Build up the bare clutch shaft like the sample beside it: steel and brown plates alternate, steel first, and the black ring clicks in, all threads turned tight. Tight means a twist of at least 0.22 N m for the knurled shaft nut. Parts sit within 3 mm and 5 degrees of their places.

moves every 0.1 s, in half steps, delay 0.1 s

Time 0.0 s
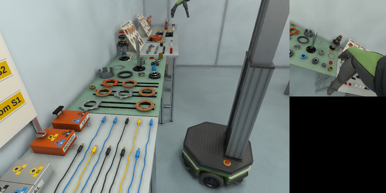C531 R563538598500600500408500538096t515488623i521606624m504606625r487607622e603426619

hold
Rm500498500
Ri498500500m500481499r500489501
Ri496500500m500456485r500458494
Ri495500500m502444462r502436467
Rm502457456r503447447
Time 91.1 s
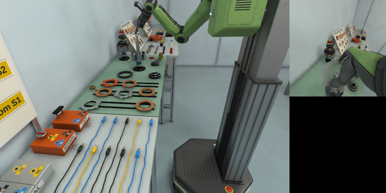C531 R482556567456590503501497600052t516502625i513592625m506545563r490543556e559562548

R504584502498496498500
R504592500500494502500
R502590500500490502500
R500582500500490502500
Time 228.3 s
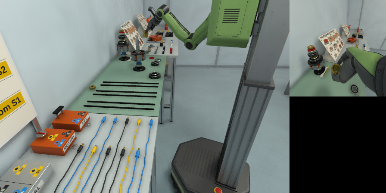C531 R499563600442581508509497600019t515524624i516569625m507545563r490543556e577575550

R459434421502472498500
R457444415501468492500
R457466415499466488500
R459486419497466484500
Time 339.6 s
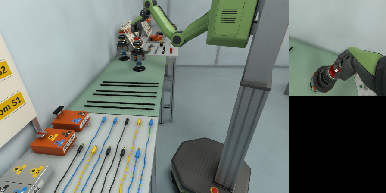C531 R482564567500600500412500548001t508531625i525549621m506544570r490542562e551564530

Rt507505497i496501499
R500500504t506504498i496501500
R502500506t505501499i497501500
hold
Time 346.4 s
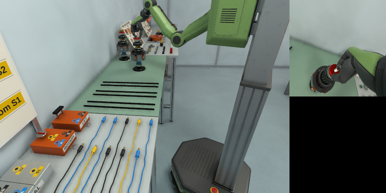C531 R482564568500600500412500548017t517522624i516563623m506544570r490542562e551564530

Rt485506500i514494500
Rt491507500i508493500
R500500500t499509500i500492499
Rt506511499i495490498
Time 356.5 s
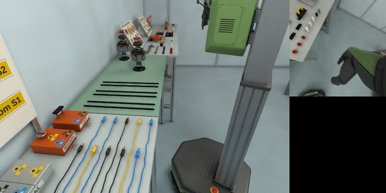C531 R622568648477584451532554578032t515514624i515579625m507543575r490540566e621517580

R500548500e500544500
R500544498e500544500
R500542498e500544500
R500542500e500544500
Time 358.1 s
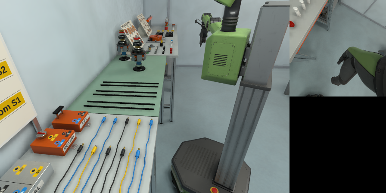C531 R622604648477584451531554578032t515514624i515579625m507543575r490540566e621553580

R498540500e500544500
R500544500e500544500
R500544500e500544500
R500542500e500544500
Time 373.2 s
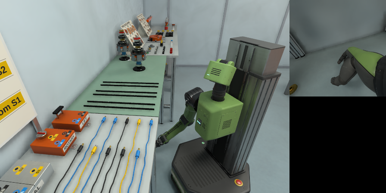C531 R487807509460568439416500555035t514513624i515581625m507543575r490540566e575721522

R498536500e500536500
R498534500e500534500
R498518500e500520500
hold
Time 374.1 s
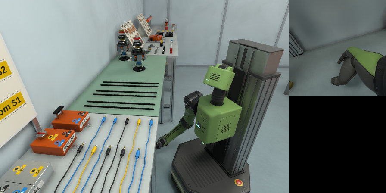C531 R487814509460568439416500555035t514513624i515581625m507543575r490540566e575728522

B500500519
R500500498 B500500537
B500500552
R500500498 B500500564
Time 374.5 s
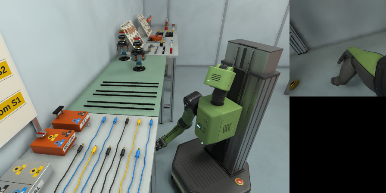C531 R484814501464568436413500549035t514513624i515581625m507543575r490540566e571728521

R500500498 B500500571
B500500575
B500500573
B500500569
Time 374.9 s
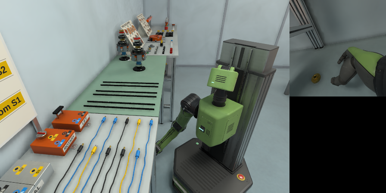C531 R477814479476568431406500533035t514513624i515581625m507543575r490540566e558728513

B500500560
B500500548
B500500533
R500500502 B500500516
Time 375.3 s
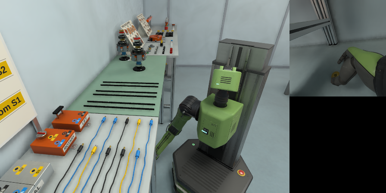C531 R474814456488568428401500516035t514513624i515581625m507543575r490540566e548728505

R500500504
hold
hold
hold
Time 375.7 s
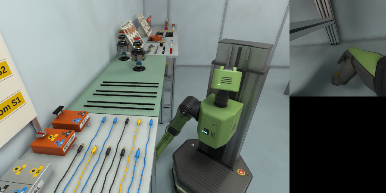C531 R474814453491568428401500513035t514513624i515581625m507543575r490540566e546728503

hold
R500516500500502500500
R500530500500504500500
R498540498500506500500
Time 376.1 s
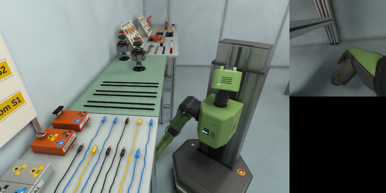C531 R473816453490568428401500514035t514513624i515581625m507543575r490540566e546728502

R498538498500506500500
R498530498
R500522500500504500500
R500516500
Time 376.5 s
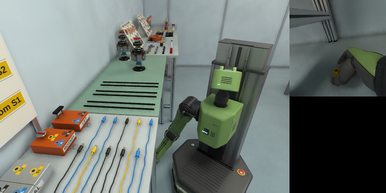C531 R473823453487568428401500517035t514513624i515581625m507543575r490540566e542731493

R500512500
hold
Rt499500500
hold
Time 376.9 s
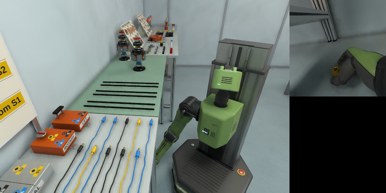C531 R473824453486568428402500518035t517512624i515580625m507543575r490540566e540732489

R502506498t498500500
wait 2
R504504498t497501500i499502501
R504500498t497505500i499496501
Rt498512500i499488500
R504502500t499512500
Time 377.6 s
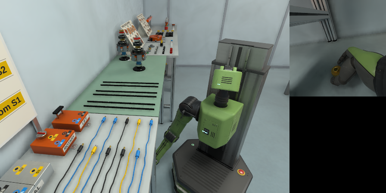C531 R473824453487568428402500518033t515514624i515580626m507543575r490540566e540732489

Rt499511500i500486499
Rt500497500i501486500
Rt499502499i500496499
Rt500511497i501489497m500500498r500500498
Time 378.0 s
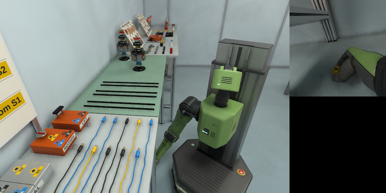C531 R473824453487568428402500518020t516521625i515570626m507543575r490540566e540732490

Rt501523494i502485494m500500497r500500497
Rt501524494i502482494
Rt502523494i503480494m500500497r500500497
Ri503479494m500500497r500500497
Rm500500497
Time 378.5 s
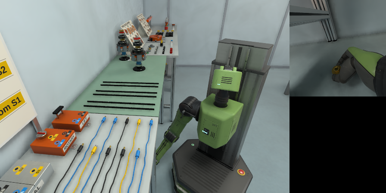C531 R473824453487568428402500518018t516523624i515569625m507543571r490540563e540732489

Rm500500497r500500497
R502500502
R502488502502498500500m500500497r500501497
R500472502502496500500
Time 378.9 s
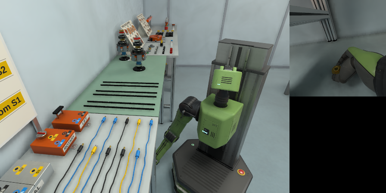C531 R473824453487568428402500518018t516523624i515569625m507543568r490540559e540732490

R498456500500494500500t501518496i502482495m500500497r500501498
R500448500500494500500t500512498i501488497m500500497r500501498
R502448500500494500500t501514497i502486496m500501498
R500454500498494500500t501517496i502484496r500501499
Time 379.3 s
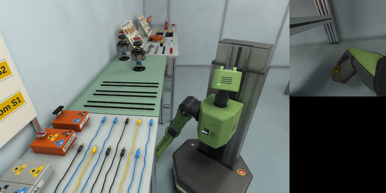C531 R473815453490569428401500514019t515522624i515569625m507543564r490542556e545729500

R500470498t502519495i503482495m500501499
Rt502522494i503480494m500501499
R500498500500500500500
Ri503479493
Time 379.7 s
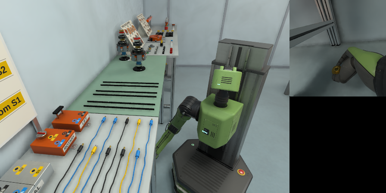C531 R474810453492568427401500512019t515523624i515569625m507545563r490543556e547726507

hold
B500500497
B500500490
B500500481
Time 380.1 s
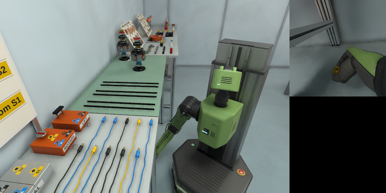C531 R474810454491568427401500512019t515523624i515568625m507545563r490543556e547726507

B500500473
B500500465
R500500502 B500500458
B500500451
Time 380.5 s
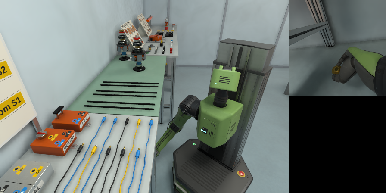C531 R474810464485568428402500520019t515523624i515568625m507545563r490543556e551726510

B500500445
B500500439
B500500433
B500500429
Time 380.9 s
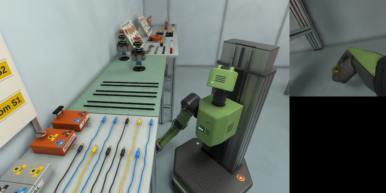C531 R478811485474568432407500536019t515523624i515568625m507545563r490543556e561726518

R500500502 B500500424
B500500421
B500500417
B500500414
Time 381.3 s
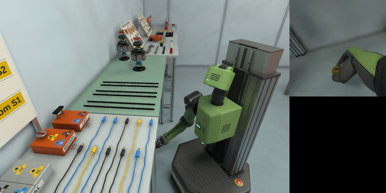C531 R489811511460568439417500555019t515523624i515568625m507545563r490543556e576726525

B500500412
B500500411
B500500411
B500500411
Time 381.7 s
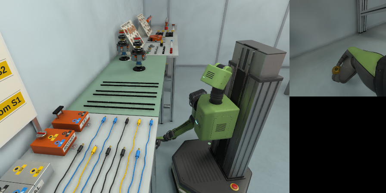C531 R508811538446568451433500574019t515523624i515568625m507545563r490543556e595726529

B500500413
B500500414
B500500416
B500500420
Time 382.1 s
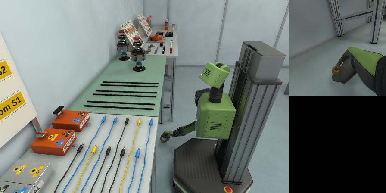C531 R532811559435568466454500589019t515523624i515568625m507545563r490543556e615726529

B500500424
B500500429
B500500434
B500500440
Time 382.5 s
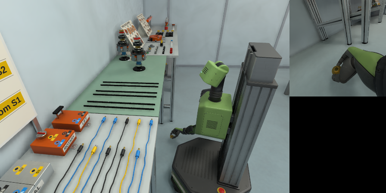C531 R557811571429568480474500596019t515523624i515568625m507545563r490543556e632726524

B500500445
B500500452
R498500500 B500500459
B500500467
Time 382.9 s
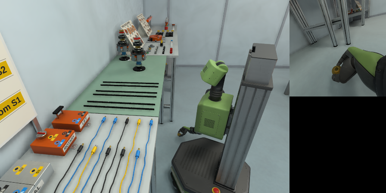C531 R576811577427568491488500599019t515523624i515568625m507545563r490543556e643726518

B500500474
R500498500 B500500482
R498498500 B500500489
hold
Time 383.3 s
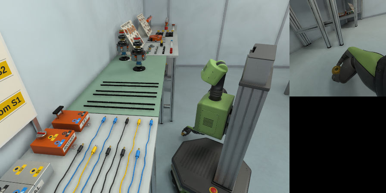C531 R584810578427568496495500600019t515523624i515568625m507545563r490543556e649726515

hold
hold
R500498500 B500500500
R500494500
R502488500e500488500
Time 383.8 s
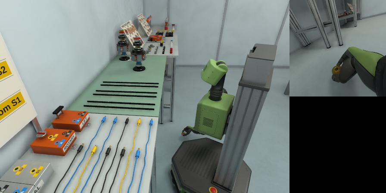C531 R584810578427568497496500600019t515523624i515568625m507545563r490543556e649726514

R502480500e498478500
R500472500e496472500
R500468500e500468500
R500460500e502462500
